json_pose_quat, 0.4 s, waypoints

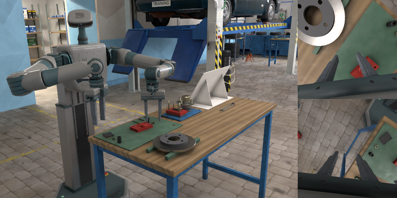R 582 -320 176, -2 0 -100, -36 93 1, 60. L 630 15 96, -1 1 -100, -72 -69 0, 60. Base. Camera 1610 -1095 621, -65 71 -27, 75 67 -3
{"right": {"position": [0.582, -0.320, 0.176], "rotation": [0.008, 0.185, -0.983, -0.001], "gripper": 0.060}, "left": {"position": [0.630, 0.015, 0.096], "rotation": [0.000, -0.919, 0.393, 0.006], "gripper": 0.060}, "base": [0.000, 0.000, 0.000]}

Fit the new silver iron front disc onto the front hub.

{"right": {"position": [0.650, -0.284, 0.135], "rotation": [0.004, -0.189, -0.982, -0.002]}, "left": {"position": [0.649, -0.052, 0.069], "rotation": [0.002, -0.840, 0.542, -0.003]}, "base": [0.000, -0.001, 0.000]}
